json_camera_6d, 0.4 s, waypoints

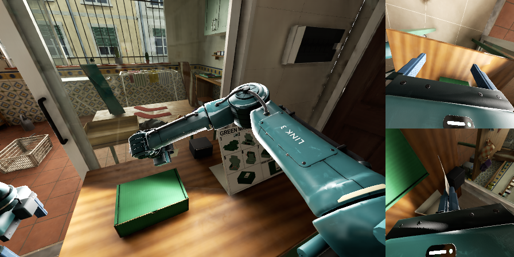R -95 96 589, 23 23 94, -29 -91 30, 0. L -427 278 363, 0 87 49, -39 -45 80, 110. Base. Camera 582, 0 -87 -50
{"right": {"position": [-0.095, 0.096, 0.589], "rotation": [-0.930, 0.339, 0.145, -0.285, -0.911, 0.297], "gripper": 0.000}, "left": {"position": [-0.427, 0.278, 0.363], "rotation": [-0.921, 0.189, -0.341, -0.390, -0.449, 0.804], "gripper": 0.110}, "base": [0.000, 0.000, 0.000]}

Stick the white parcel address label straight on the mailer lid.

{"right": {"position": [-0.164, 0.173, 0.504], "rotation": [-0.942, 0.305, 0.143, -0.274, -0.941, 0.201], "gripper": 0.000}, "left": {"position": [-0.427, 0.278, 0.363], "rotation": [-0.921, 0.189, -0.341, -0.390, -0.450, 0.804], "gripper": 0.110}, "base": [0.000, 0.000, 0.000]}
